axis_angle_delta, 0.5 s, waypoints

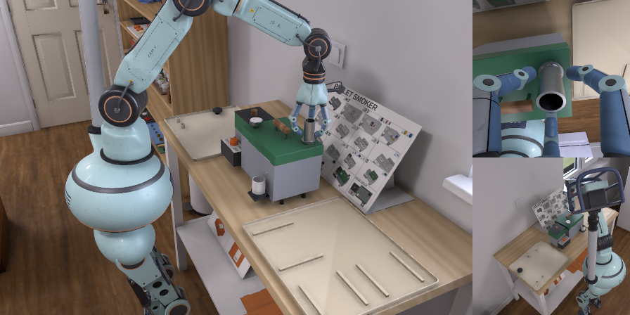R 477 -261 234, 0 -1 -100, -62 -79 1, 46, tips 0 -31 146, 27 15 147, -27 16 147. Base. Camera -185 -1200 786, 36 79 -50, 91 -41 -1

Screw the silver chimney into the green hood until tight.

position: 0.0 0.0 0.0; rotation: 0.01 0.00 1.00 63.0; gripper: 4.6; thumb: 0.0 -0.1 0.0; index: 0.0 0.0 0.0; middle: 0.0 0.0 0.0
base: 0.0 0.0 0.0
